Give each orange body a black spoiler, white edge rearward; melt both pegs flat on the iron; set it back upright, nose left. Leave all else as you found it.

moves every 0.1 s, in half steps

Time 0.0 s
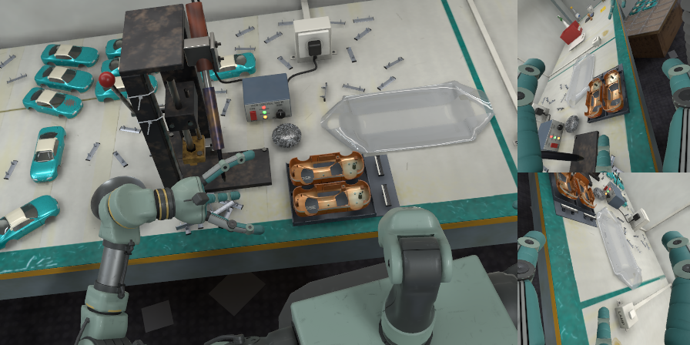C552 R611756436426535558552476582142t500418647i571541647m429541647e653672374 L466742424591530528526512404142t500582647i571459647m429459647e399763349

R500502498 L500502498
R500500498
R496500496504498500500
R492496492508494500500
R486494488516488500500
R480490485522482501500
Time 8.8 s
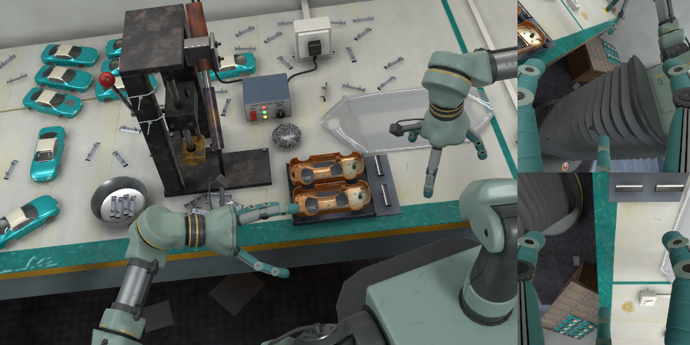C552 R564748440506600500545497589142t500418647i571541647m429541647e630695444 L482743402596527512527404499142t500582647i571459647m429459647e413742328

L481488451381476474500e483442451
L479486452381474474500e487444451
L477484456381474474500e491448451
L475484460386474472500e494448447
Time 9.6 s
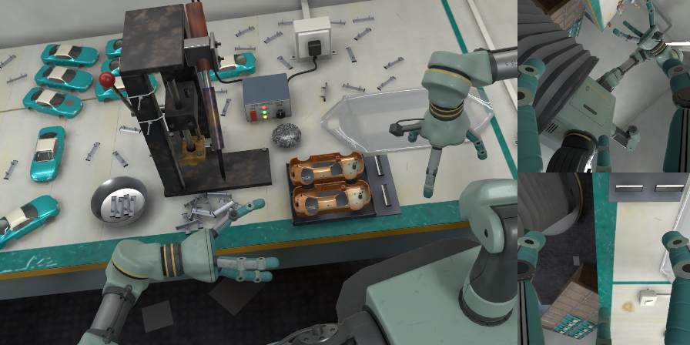C552 R564748440506600500545497589142t500418647i571541647m429541647e630695444 L474737389598511516487473595142t500582647i571459647m429459647e410724311

L474484476410478472500
L473486480420480471500
L475486484430482473500
L479488487438482474500
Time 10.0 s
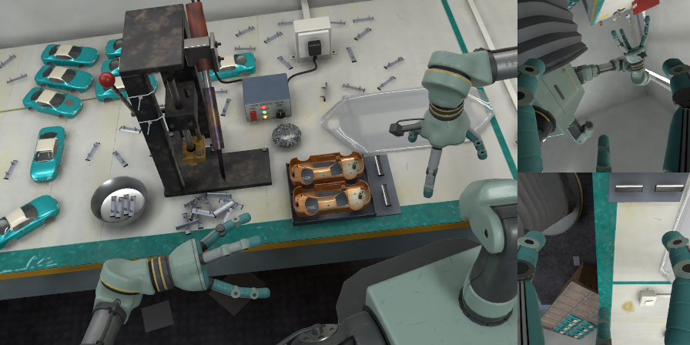C552 R563748440506600500545497589142t500418647i571541647m429541647e630695444 L470735386597504524475521595142t500582647i571459647m429459647e411718304

L481490489447486478500
L485492489457488481500
L489494491467492486500
L492496493477494488500
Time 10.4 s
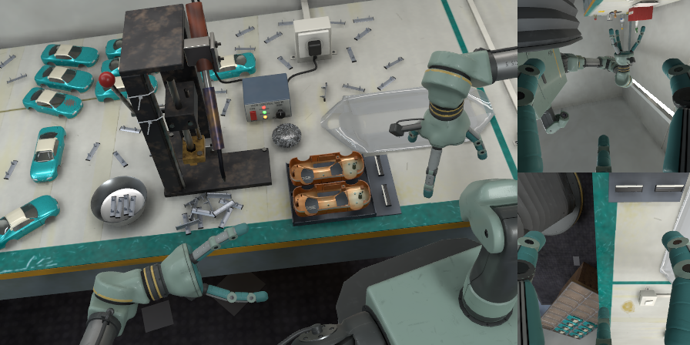C552 R563748440506600500545497589142t500418647i571541647m429541647e630695444 L467733385595500530473546585142t500582647i571459647m429459647e412713300

L496498496486496493500
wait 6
L502502498
hold
hold
R488508503t500507500i494497500m506497500 L509502513t500493500i494503500m506503500
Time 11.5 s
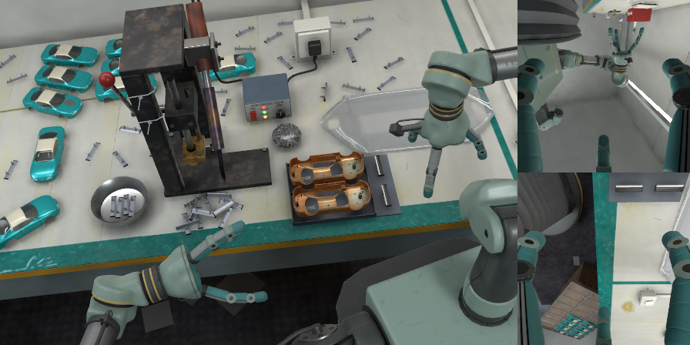C552 R563748440506600500545497589142t500418647i571541647m429541647e630695444 L466733385595500532473550582142t500582647i571459647m429459647e412712299

R469516508t500512500i490494500m510494500 L516500533t500488500i489506500m511506500
R437528516t500511500i490494500m510494500 L530500564t500489500i490506500m510506500
R412540524t500509499i491495499m509495499 L538500591500500502500t500491500i491506500m509506500
R392548529t500506500i491495500m509495500 L547500611t500494500i490506500m509506500
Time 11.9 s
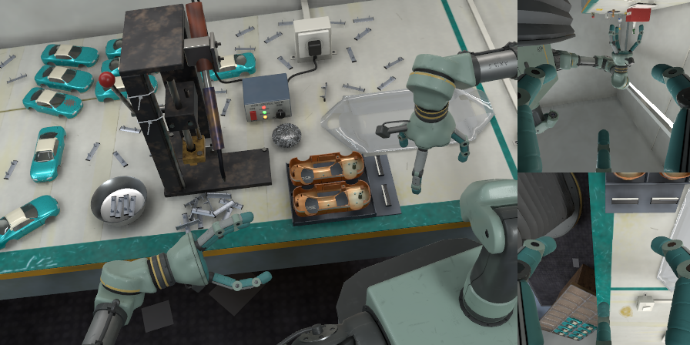C552 R555751443506600500545497589121t500431647i559534647m441534647e621696447 L470733393595500531473550582121t500569647i559466647m441466647e410720306

R384552530t500505500i490494500m510494500 L550500622t500495500i490506500m510506500
R380552530t500505500i490494500m510494500 L552500626500500500500t500495500i491505500m509505500
R380554530t500507500i491495500m509495500 L552500626t500493500i496502500m504502500
R390558529t500508500i496498500m504498500 L550500616t500492500i497501500m503501500
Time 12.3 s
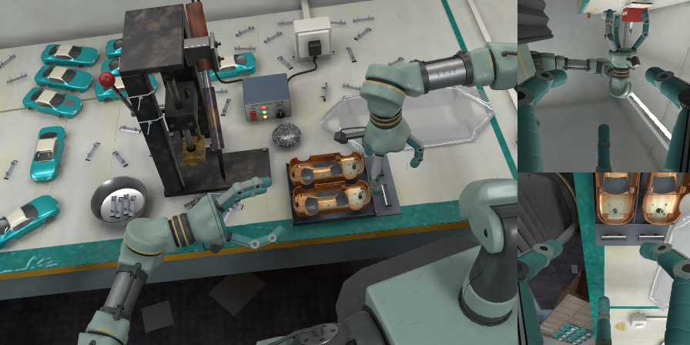C552 R536759448507600500545497589098t500439647i547527647m453527647e602701450 L478733414595500531473550582100t500561647i549472647m451472647e410734326

R406564524t500508500i497498500m503498500 L545500601t500499500i496502500m504502500
R437570516t500499500i496498500m504498500 L533500574t500491500i481511498m519511498
R463572508t500510500i481489497m519489497 L523500546t500497500i500501500m501500500
R486560503t500503500i500500499m500500499e482546501 L511500521t500492499i495503499m505503499
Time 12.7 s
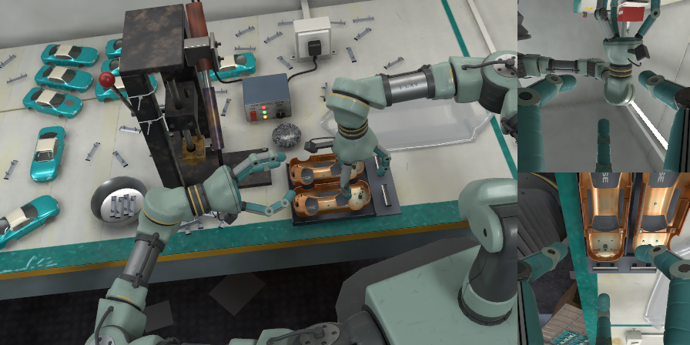C552 R523770451507600500545497589082t500445647i540523646m460523646e589707449 L484732428595500531473550582079t500553647i538478646m462478646e413739342

R496542500i501501500m499501500 L506500506t500501499i509495500m491495500
R500522500t500499500i509505501m491505501 Lt500502500
R502510500
hold
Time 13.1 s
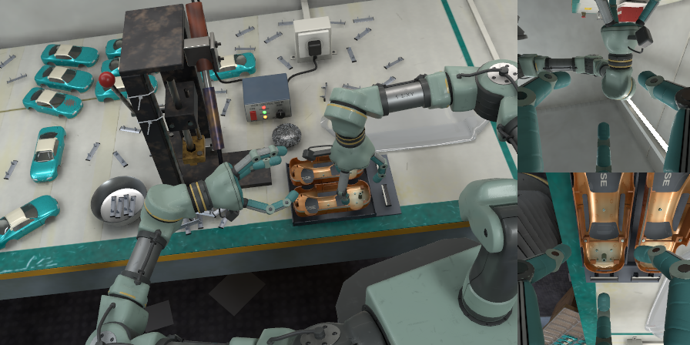C552 R522776452506600500545497589085t500448647i543525647m457525647e588712449 L484732429595500531473550582091t500554647i546474646m454473646e414739343

hold
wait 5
R500510498
R500520498
R498536498
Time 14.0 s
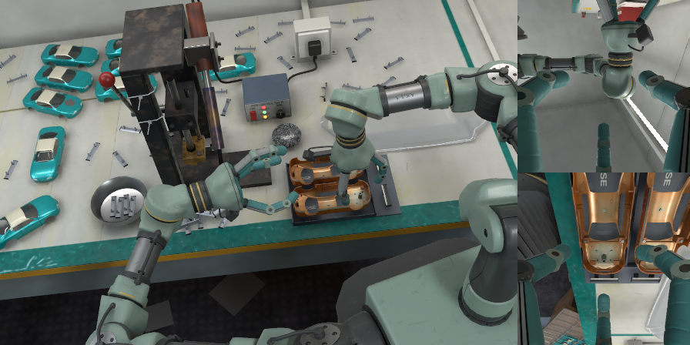C552 R522777452506600500545497589086t500448647i544525647m456525647e588713449 L484732429595500531473550582093t500555647i547473646m453473646e414739343

R498546500500498500500
R498550500
R498550500
R500538498
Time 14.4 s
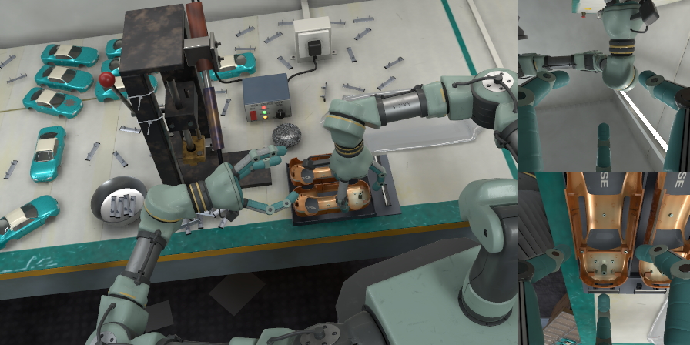C552 R521784452506600500545497590086t500448647i544525647m456525647e587717449 L484732429595500531473550582093t500555647i547473646m453473646e414739343

R500528498
Ri502501500
Rt500504500i500501500m504498500
Rt500508500m510494500
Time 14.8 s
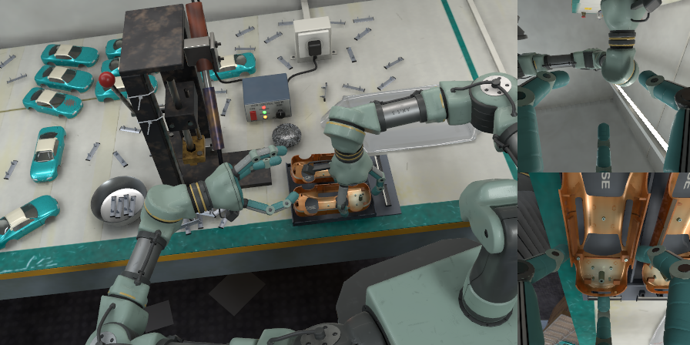C552 R521787451506600501544497590084t500449647i542524646m457525647e587719449 L484732429595500531473550582093t500555647i547473646m453473646e414739343

R502504502500500500500t500506499i492496499m507496499
R502504502t500511498i484490497m513493497
Rt500516497i478486495m518489496
Ri480487495m518490496
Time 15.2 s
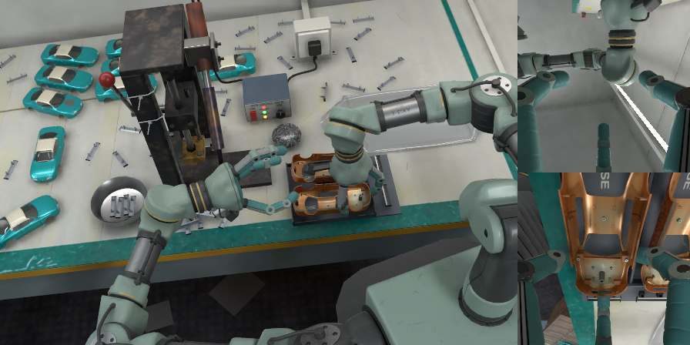C552 R521788452506600501544497590078t500451646i539524646m461522646e587719449 L484732429595500531473550582093t500555647i547473646m453473646e414739343

hold
Ri482487496
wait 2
R502494500
R502484500
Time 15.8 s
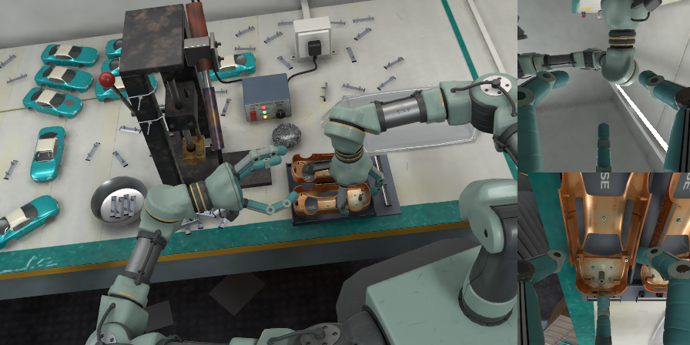C552 R521788452506600501544497590077t500451646i539524646m461522646e587719449 L484732429595500531473550582093t500555647i547473646m453473646e414739343

R502466500i482486496m517492497
R502450498500500504500
R504440496497498514500
R508442495494496526500
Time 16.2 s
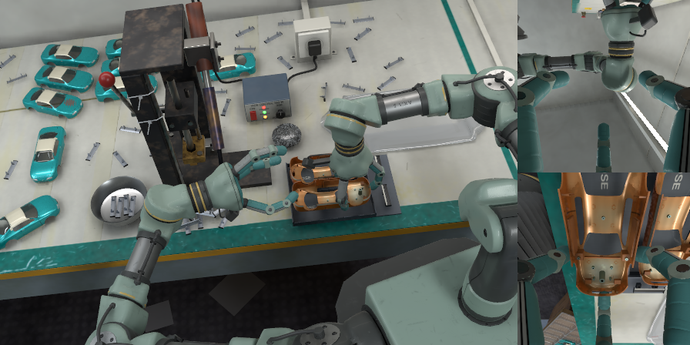C552 R521781452504600500544498590077t500451646i540523646m462523646e588715450 L484732429595500531473550582093t500555647i547473646m453473646e414739343

R512450495491494541500i480486495m515491497e590520508
R517458491488494553500e616548504
R521464489488492561500
R521466489488492565500
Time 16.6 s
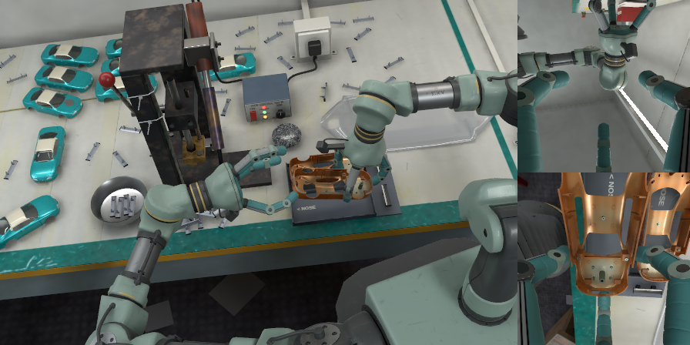C552 R522773450478597494540514591077t500451646i540523646m462523646e605720450 L484732429595500531473550582093t500555647i547473646m453473646e414739343

R521468489487492567500
R519470489487492567500
R519470489485492567500
R519470489485490567500
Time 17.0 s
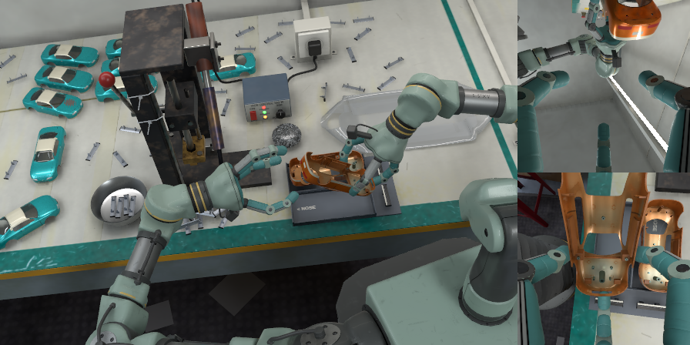C552 R524768448445582486526533591077t500451646i540523646m462523646e625733446 L484732429595500531473550582093t500555647i547473646m453473646e414739342

R517472489485490569500 L506500500
R517472489487490569500 L514500503
R515472489487492569500 L535498510
R515472489487492567500i481485495 L559496518
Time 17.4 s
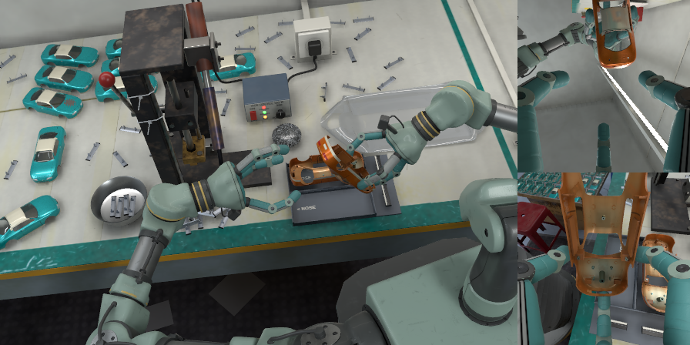C552 R526762447419554477505546589077t500451646i540523646m462523646e638747437 L486732430595500531473550582093t500555647i547473646m453473646e414740344

R515474491487492567500 L586494526
R515476491488492565500 L604494531
R513478493488494557500 L612492534
R509482491491494545500 L608492533
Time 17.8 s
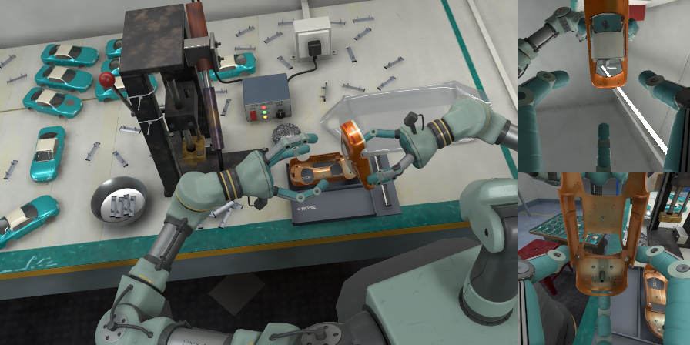C552 R528757445407520470484550585077t500451646i540523646m462523646e641761427 L501731435595500531473550582093t500555647i547473646m453473646e417742353

R505488492494496530500 L586492528500498500500
R502494494497498516500 L563496518
L536498508
hold
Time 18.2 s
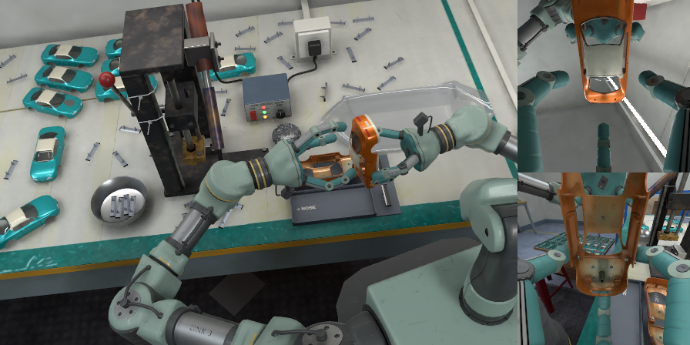C552 R529755445405507469476550583077t500451646i540523646m462523646e640767424 L514730439595500531473550582093t500555647i547473646m453473646e421742362

hold
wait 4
L498500498
hold
Ri481484495m514491497
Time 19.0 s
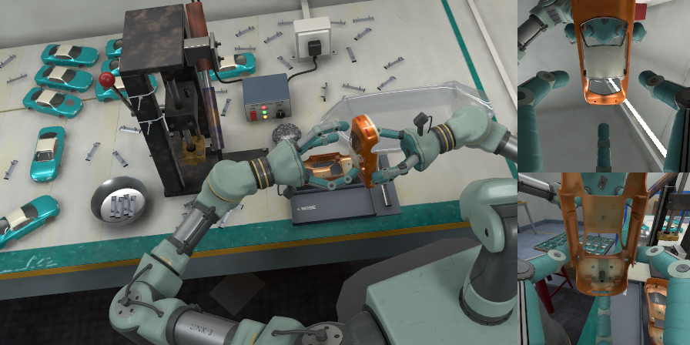C552 R528755444405507469476550583077t500451646i540523646m462523646e640767424 L514730439595500532473550582093t500555647i547473646m453473646e421742362

hold
hold
L508502501
L516502505498500500500
L527500510
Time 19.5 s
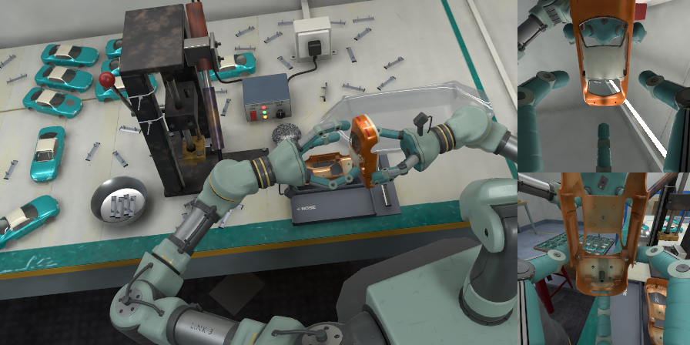C552 R528755444405507469476550583077t500451646i540523646m462522646e640767424 L515730440595500532473550582093t500555647i547473646m453473646e421742363

L537500513496500500500
L541500513
L539500513
L532500508
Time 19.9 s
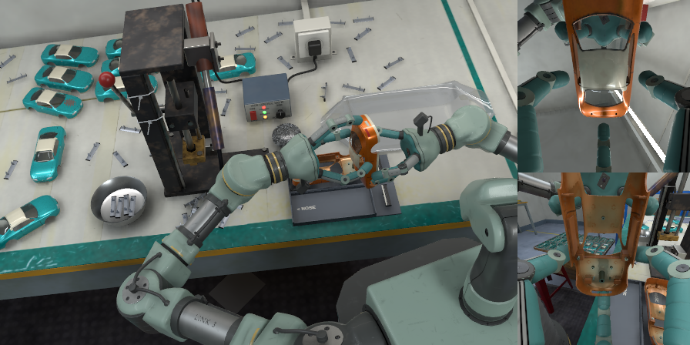C552 R528755444405507469476550583077t500451646i540523646m462522646e640767424 L521730442595500532473552581093t500555647i547473646m453473646e424741368

L522500505
hold
Ri480484494m513492497 Lt500496500i496502500m504502500
L502500498t500488500i489506500m511506500
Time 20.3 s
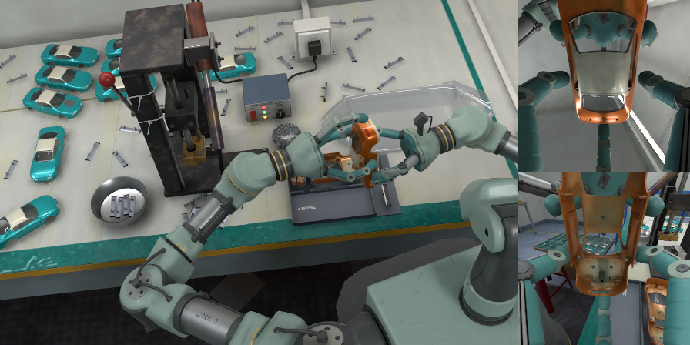C552 R528755444405507469476550583077t500451646i540523646m462522646e640767424 L523730443595501532473552581089t500552647i545474646m455474646e425741370

hold
Lt500489499i494503500m509506500
Lt500495499i492506499m506503499
Lt500488497i482512496m513508496
Lt500482496i474516493m520512494
Lm519511494
Li476515493m518510495
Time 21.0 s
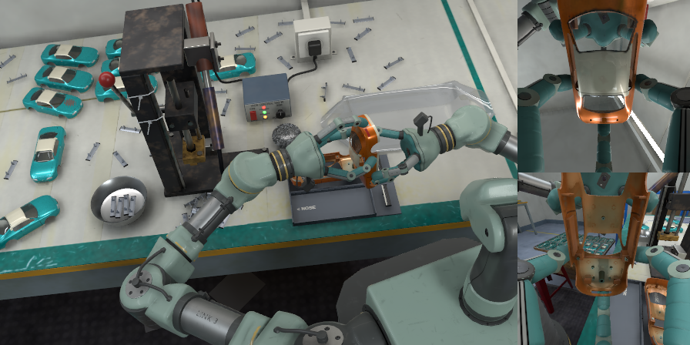C552 R528755444405507469476550583077t500451646i540523646m461522646e640767424 L523730443595501532473552581073t500546646i540476646m465480646e425741370

Li477516493m518509495
hold
Rt501517497i481483494m512493498 L500502498t500482496
hold
Rt500509499i490491498m506496499
Rt500499500i499500500m501500500
Rt500498500i501501500m499501500 Li478517493
Rt500497500i502501500m498501500
Rt500497500i503501500m497502500
Rt500495500i507503500m493504500
Rt500497500m493504500
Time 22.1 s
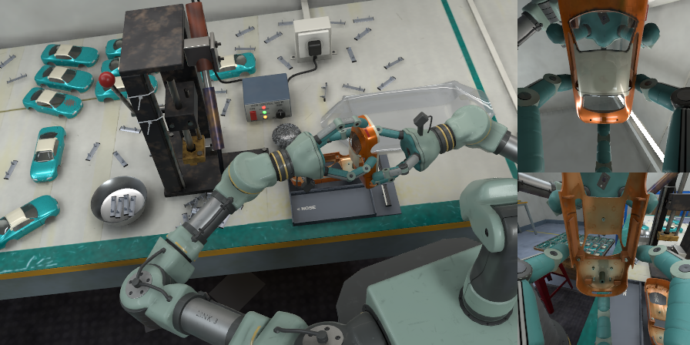C552 R528754444405507469476550583088t500446646i544525646m457525646e640767424 L523730443595501532473552581073t500546646i540477646m465480646e425741370

Rt500499500i504502500m495503500
Ri501501500m498501500
Li478518493
hold
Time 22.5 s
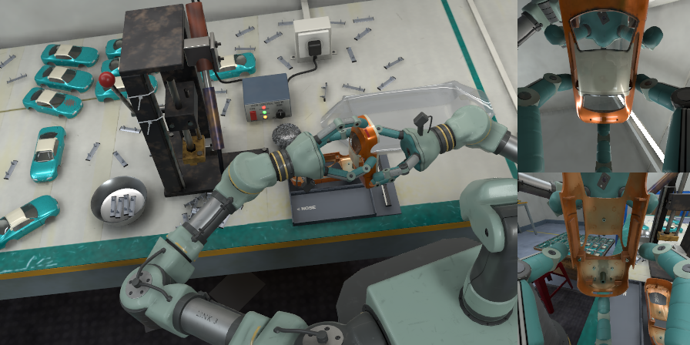C552 R528754444405507469476550583094t500445646i548527646m452528646e640767424 L523730443595501532473552581073t500547646i541477646m466480646e425741370

hold
R504502500
R510502501
R524500506
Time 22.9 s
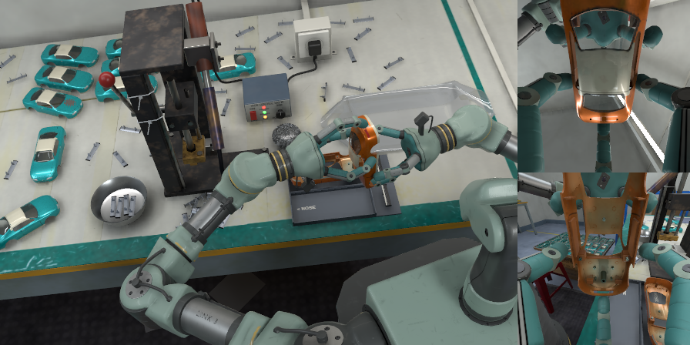C552 R529755445405507469476550583094t500445646i548527646m452528646e641767424 L523730443595501532473552581073t500547646i541478646m466480646e425741370

R543498511 L500500498498500500500
R561498516502500494500 L500506498498500506500
R571500519503502484500 L500514500497502516500
R569502515506504470500t500505500i495497500m505497500 L498528502496504530500
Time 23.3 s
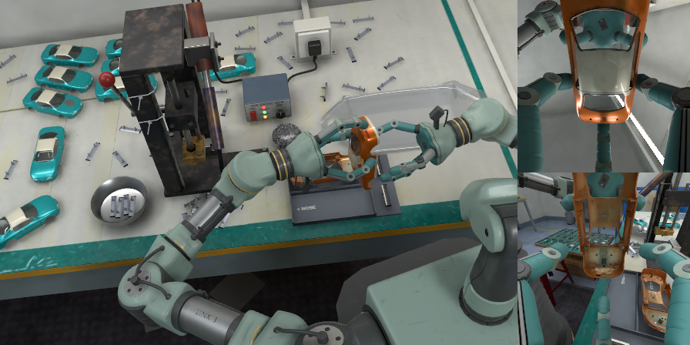C552 R539754448406511469479550584094t500445646i547527646m452527646e646764422 L523731443595505531471552581073t500547646i541478646m466480646e424740370

R564506508509506455500 L498542506493506546500e492402528
R556508504512506443500t500505500 L495554508488508557500m516509495e498386534
R552512502512508435500t500505500i496498500m504498500 L493560508488508565500e509376543
R550512499513508433500i495497500m505497500e521430519 L493562510487508567500e523380548
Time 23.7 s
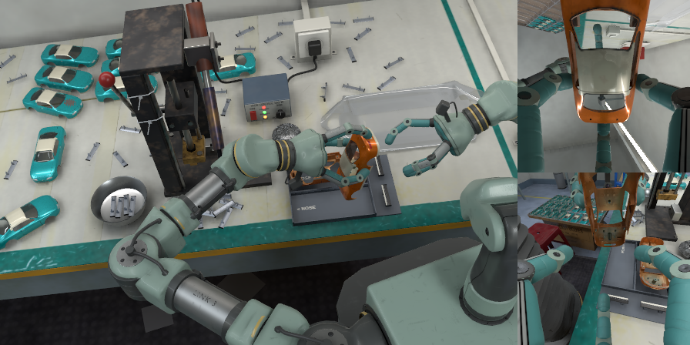C552 R548756449413542474498549587081t500452646i542524646m458524646e655750425 L523741444590536526459545579073t500547646i541478646m466480646e424724375

R550514499515510433500i498499500m502499500e512414529 L493564510487510569500
R548514499515510433500t500505500i493496500m507496500 L493564510487510569500
R548512501515510431500t500500501i501500500m499500500 L495564510487510571500
R548512499515510431500t500499500 L495564510487508569500
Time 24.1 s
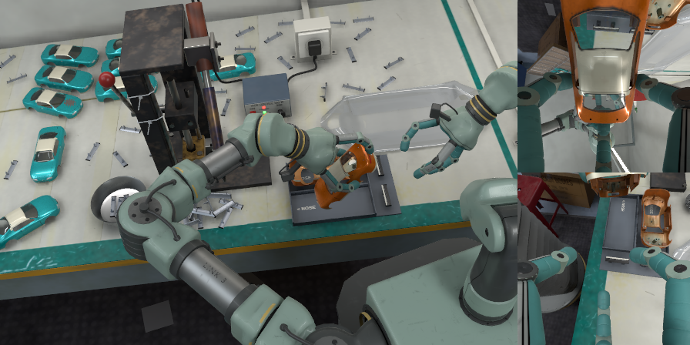C552 R557760449434573483520538590074t500454647i538522646m462522646e657736429 L521752446570569517448533579073t500547646i541478646m466480645e430706384

R546512499515510431500i503502500 L497564508487508569500
R546516499515510431500 L495566508487508569500
R546516499513510431500 L497564508487510569500m515509496
R544514501513510433500 L497566510489510569500
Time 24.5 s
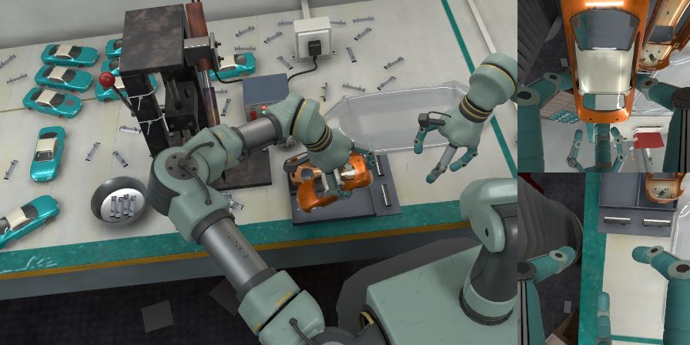C552 R565763450467594493537520591078t500453646i540523646m459523646e652725435 L520764447539592508442518580073t500547646i541478646m466480646e445693395

R542514501512510437500 L499566510489510569500
R536512500512508445500 L497568510489508567500
R528510498509506459500 L497566510490508561500
R516506497506502472500 L499566510491506549500
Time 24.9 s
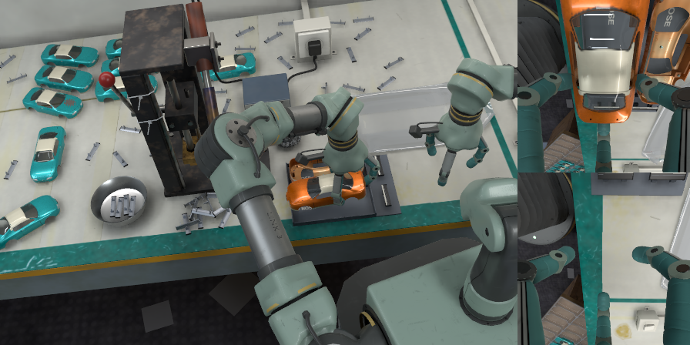C552 R572765450496600499544503590078t500453646i540523646m459523646e644716441 L518775449504600501443501582073t500547646i541478646m466480646e466686405

R508504497 L499564510494504534500
L499558510497502520500
L499544508
L500528504t501480496i477518492m514509496
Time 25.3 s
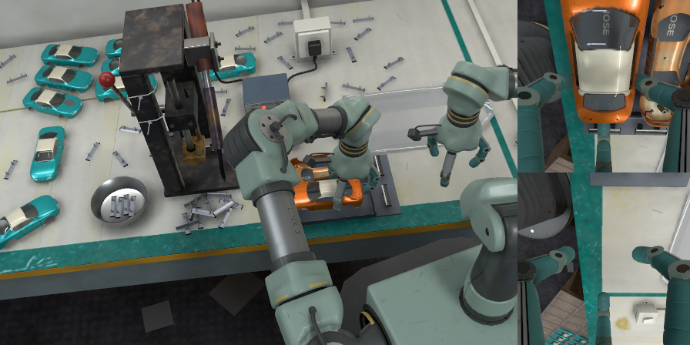C552 R573765450500600500544500590078t500453646i540523646m459523646e642714442 L518784451492600498444497583073t500547646i541478646m466480646e477691410

hold
hold
L500502498
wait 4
R498500498
Lt501480496m513509497
hold
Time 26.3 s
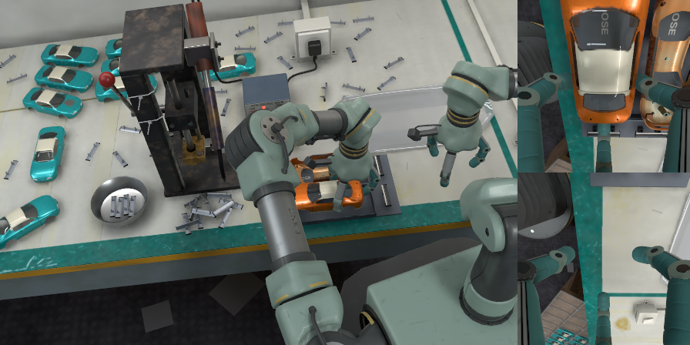C552 R573765450500600500544500590078t500453646i540523646m459523646e642714442 L518785451492600499444497583073t500547646i541478646m466481646e478692411

hold
R498502498 L500504498
L500508498
L500516498502500502500
